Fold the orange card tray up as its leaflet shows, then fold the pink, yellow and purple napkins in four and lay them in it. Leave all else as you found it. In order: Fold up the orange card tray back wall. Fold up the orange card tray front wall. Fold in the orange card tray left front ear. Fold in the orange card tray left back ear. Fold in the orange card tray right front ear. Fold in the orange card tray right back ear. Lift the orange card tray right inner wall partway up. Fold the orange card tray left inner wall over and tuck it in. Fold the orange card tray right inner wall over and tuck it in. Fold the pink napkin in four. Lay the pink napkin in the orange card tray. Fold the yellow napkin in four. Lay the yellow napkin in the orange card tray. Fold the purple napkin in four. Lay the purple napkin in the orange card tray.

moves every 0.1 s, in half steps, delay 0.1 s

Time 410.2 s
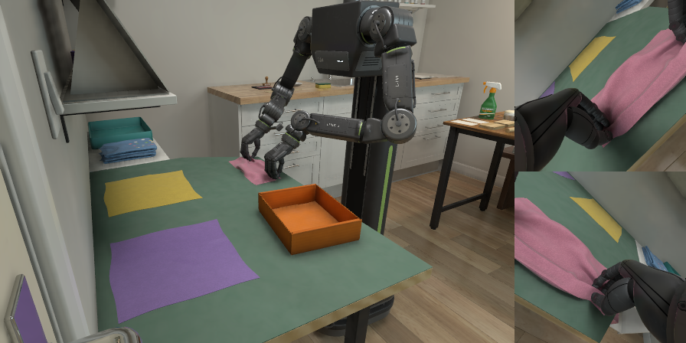C522 R497607550498600499407497462000t516537601i523547605m503550605r489545603l477546592e534557634 L517607504498600500594502534002t513474604i518461604m504459605r489461602l477459591e607559478

Rr500498499 Lt504471486i498515492m500508496
Rt501522488i493483493m501491496l500499500 L502504502t504470485i496515492m500510495
R505504503r500498499 L504504501
L506506501m500510495
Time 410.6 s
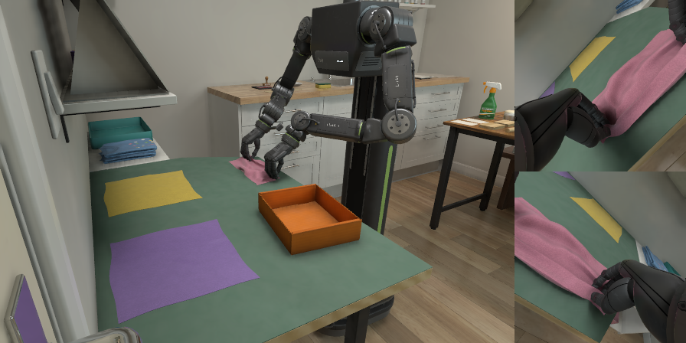C522 R497607550498600499407497462000t516537602i523548605m503550605r489544602l476545592e534557634 L517607504498600500594502534000t512472604i517461604m504460605r490462602l477460592e607559478

R507504503t501523487r500498500 L508506501t504469485i498516491
R509504505i493483492m500490496l500499500 L509504503
L509504503m500510495
R509504505i494482492 L509506503i498517491
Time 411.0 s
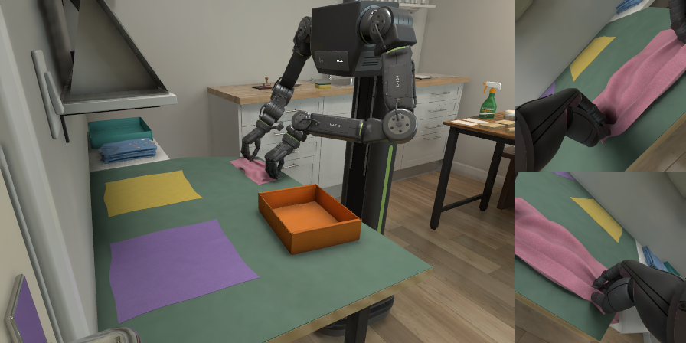C522 R498607550498600499407497462000t515537602i522548606m503549605r489543602l476544592e534557634 L518607504498600500594502534000t513472604i518460605m505460605r490462602l477460592e608559478

R507504505r500499500 L509506503
R507506505i497480491 L509504503m501511495
R507504505t504522488 L511504502t504469485
hold
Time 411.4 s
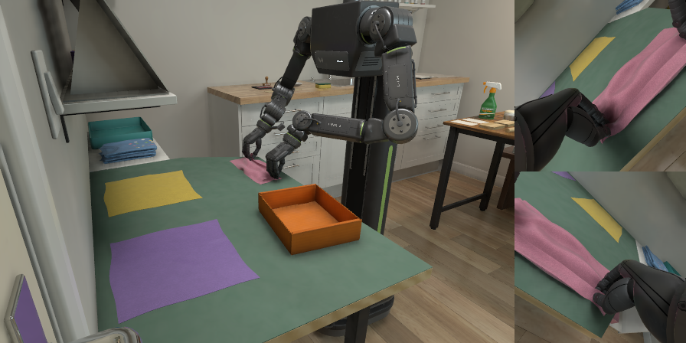C522 R499607550498600499407497462000t513538601i517549606m502548605r489542602l477544592e535557635 L518607505498600500594502534000t512472604i517461605m503460605r490462602l477460592e609559478

L508506501t504468484i498518490
Rm501491496l500499500
Rt502523487i497479491
hold
Rr500499500
hold
R504506501
hold
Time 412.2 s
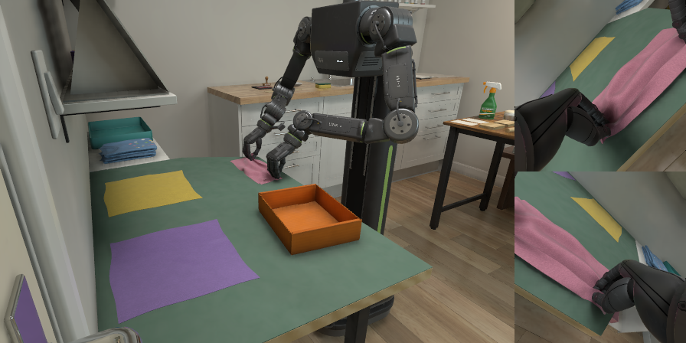C522 R499607551498600499407497462000t514538602i519549606m503548605r489541603l477543592e535557635 L519607505498600499594502534000t513472604i517460605m503460606r490462602l477460592e609559478

R504496501 L504498499500500500500
R502484500500500502500 L502484500498500502500
R500470500499500504500 L502470500497500505500
R498462498497500507500 L500460500497500507500
R498454500496500511500m501491496 L498452502496500511500
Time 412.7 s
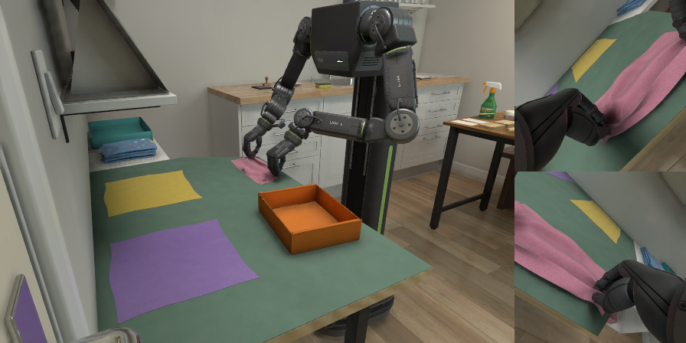C522 R499604551496600499407496462000t514538602i519549606m503548605r489541603l477543592e535557635 L519604505496600498594504534000t513471604i517461605m503460606r490462602l477460592e610559478

R496446499492500515500 L498446500494498515500
R496438499491500520500 L498440498493498519500
R495436497492500522500t503524487 L497436496492500522500
R495436497491500520500i497479490l500499500e517504503 L495438497492500522500
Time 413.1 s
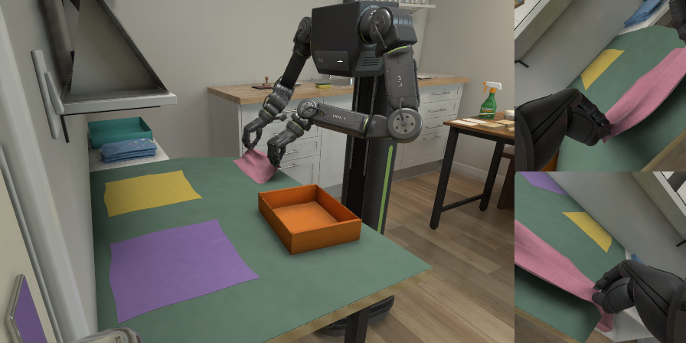C522 R498594550487599495408486463000t514538602i519549606m503548605r489541603l477543592e535556637 L518594505487599495593514534000t513471604i517461605m503460606r490462602l477460592e611559477

R495440497493500517500m501490495r500499500e528510499 L496440499493500519500
R495442497493500517500i497478490e536514496 L496442499493500517500
R493444497493500517500t502524486e537516492 L496442499492500515500
R495446497494500515500e537516490 L498446498494500515500
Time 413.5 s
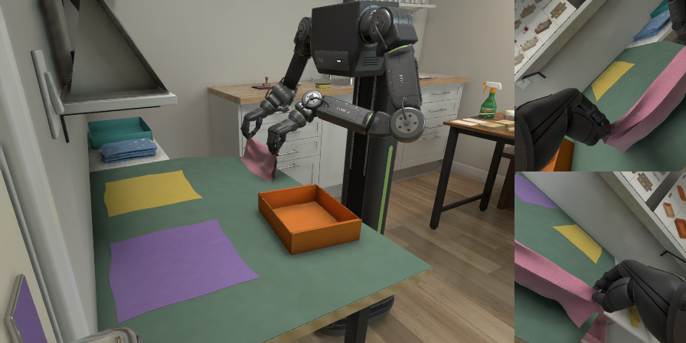C522 R496584549477597490410475463000t514538602i519549607m503548605r489540603l476542592e539557637 L516584504476597491591526533000t513471604i518460605m503460606r490462602l477460592e613558476

R496448499494500513500e536516488 L498448498494500513500
R498448498496500513500e538516483 L498450498496500513500
R498450500496502513500e537516481 L498450498496500511500e502506512
R498462500e530512485 L500462500497500509500e507508517
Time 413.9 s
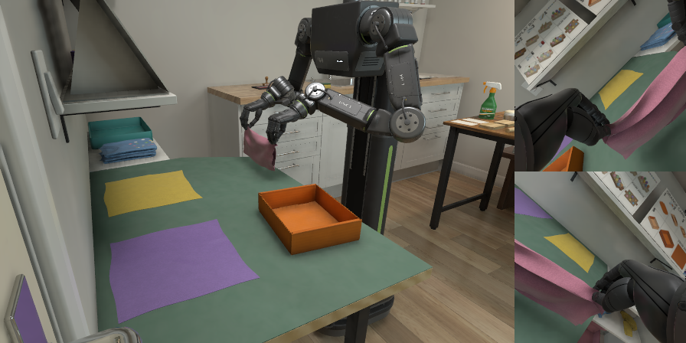C522 R495574549469594487413467464000t514538602i519549607m503548605r489540603l477542592e545560635 L515574504468594488588534533000t513471604i518460605m503460606r490462602l477460592e612558476

L502478502e507508515
R500492500498500502500
hold
hold
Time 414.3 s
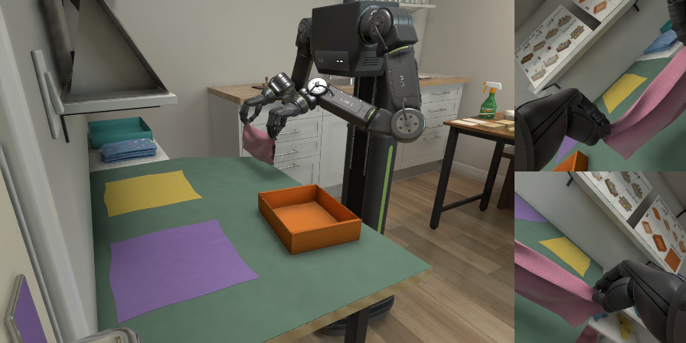C522 R495571549466593487414464465000t514538602i519549607m503548605r489540603l477542592e548562633 L515571504466593488587536532000t513471604i518460605m503460606r490462602l477460592e613559478

R502500502
hold
hold
hold
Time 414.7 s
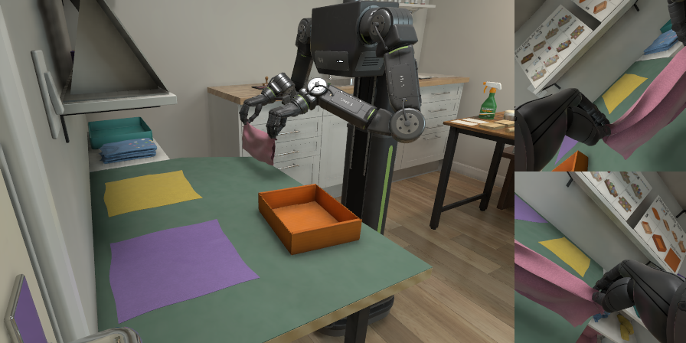C522 R495571549466593486414463465000t514538602i519549607m503548605r489540603l477542592e549562633 L515571504466593488587537532000t513471604i518460605m503460606r490462602l477460592e613559478

hold
hold
R500506500e508502497 L498506498
R496514499502500498500e515504493 L495514497500500498500
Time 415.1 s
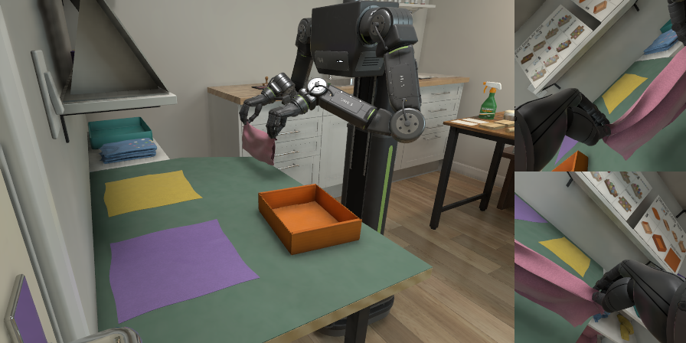C522 R495571549466593486414463465000t514538602i519549607m503548605r489540603l477542592e549562633 L515571503466593488587537532000t513471604i518460605m503460606r490462602l477460592e613559478

R489526498503498495500e520508486 L489526494501498496500
R483532495503498495500 L484532491501496494500
R476534492503498493500 L478534488503496493500
R470530489503498493500 L471530485503498493500
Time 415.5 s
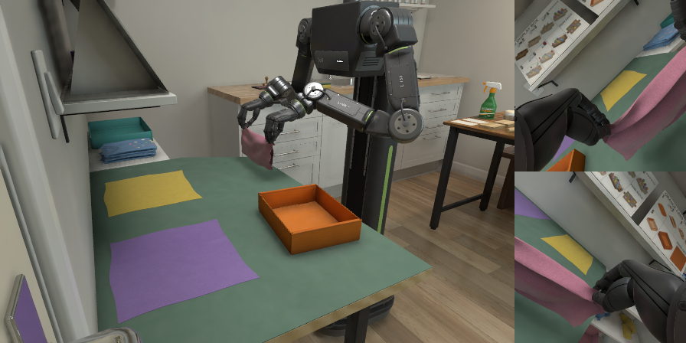C522 R492575548469594487413466464000t514538602i519549607m503548605r489540603l477542592e551563631 L513575502468594487588534534000t513471604i518460605m503460606r490462602l477460592e612559478

R465526486503500491500 L467528483503498491500
R465524484503500491500 L464524482503498491500
R465522484505500491500 L464522482503498491500
R463522484505498491500 L465520484505500491500
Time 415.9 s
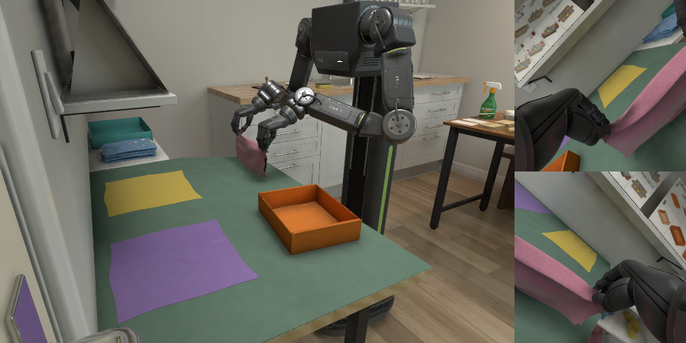C522 R486581545474596489412471463000t514538602i519549607m503548605r489540603l477542592e547563628 L507581499473596489589529535000t513471604i518460605m503460606r490462602l477460592e607560479

R463522484505498491500 L463520484505500491500
R463522484503498491500 L462520482505498491500
R465524484503500491500 L463524484503498493500
R465524484503500493500 L465526486503498493500
